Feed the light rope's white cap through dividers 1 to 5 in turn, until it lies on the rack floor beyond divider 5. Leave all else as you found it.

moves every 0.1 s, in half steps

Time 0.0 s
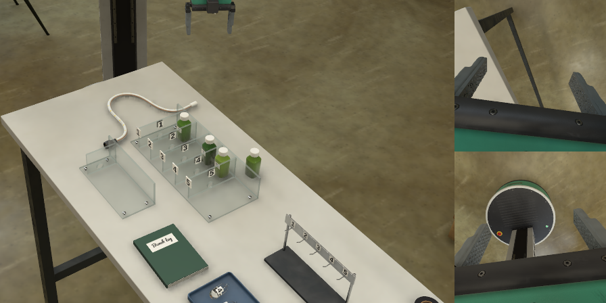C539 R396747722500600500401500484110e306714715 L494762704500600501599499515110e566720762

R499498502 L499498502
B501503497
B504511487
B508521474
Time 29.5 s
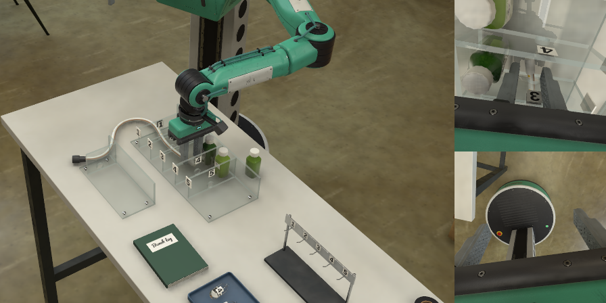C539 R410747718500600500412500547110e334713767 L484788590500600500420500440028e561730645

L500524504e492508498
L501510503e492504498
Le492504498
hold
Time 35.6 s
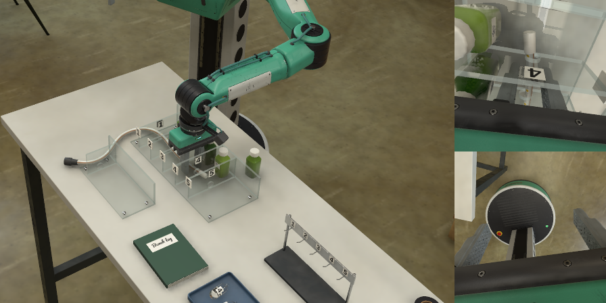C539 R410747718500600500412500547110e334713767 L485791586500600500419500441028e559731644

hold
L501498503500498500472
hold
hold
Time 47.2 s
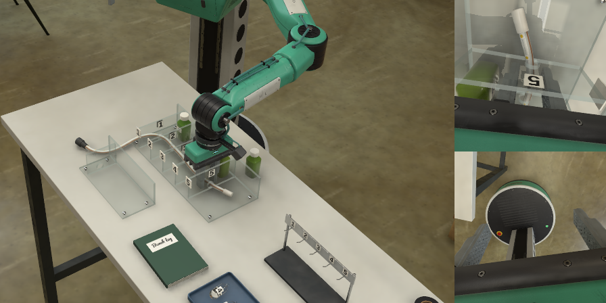C539 R410747718500600500412500547110e334714767 L495791573500600500420500440028e557732644

L500434504
Re500500500 L500404504e494458499
L502398501e488454500
L519408476e474458496
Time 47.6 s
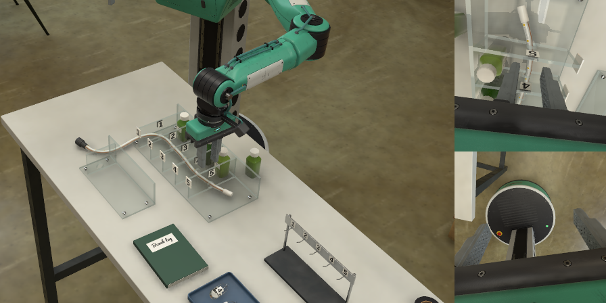C539 R410747718500600500412500547110e334714767 L495772572500600500420500440028e557724644

L536430452
L542454446
L535474458
L521488478
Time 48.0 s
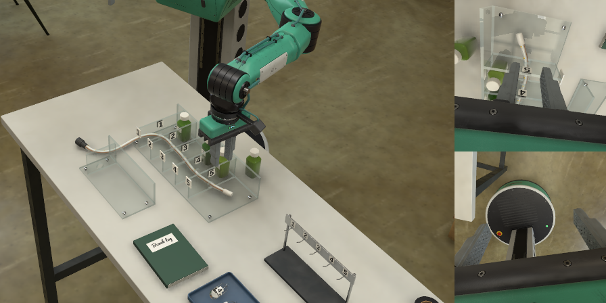C539 R410747718500600500412500547110e334713767 L503763562500600500420500440028e550719643

hold
hold
hold
hold
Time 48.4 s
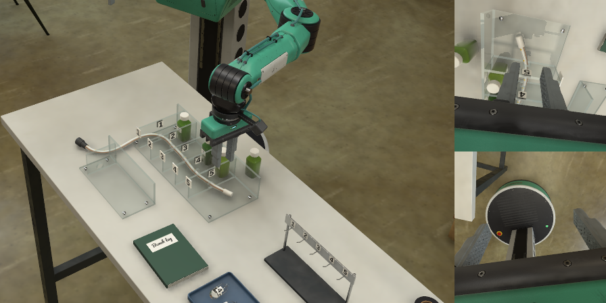C539 R410747718500600500412500547110e334713767 L503763562500600500420500440028e549719643

hold
hold
hold
hold
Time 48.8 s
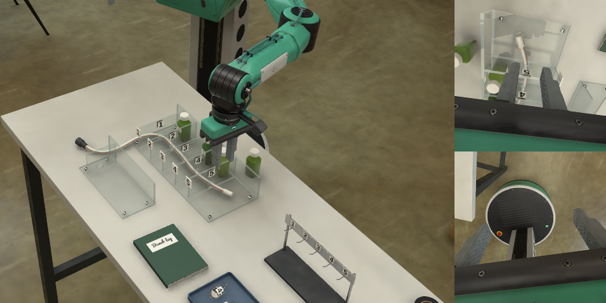C539 R410747718500600500412500547110e334713767 L503763562500600500420500440028e549719643

hold
hold
hold
hold
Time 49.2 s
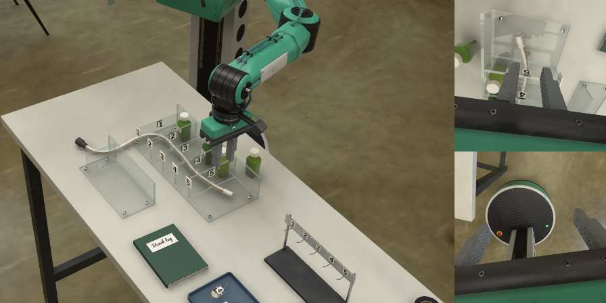C539 R410747718500600500412500547110e334713767 L503763562500600500420500440028e549719643

done
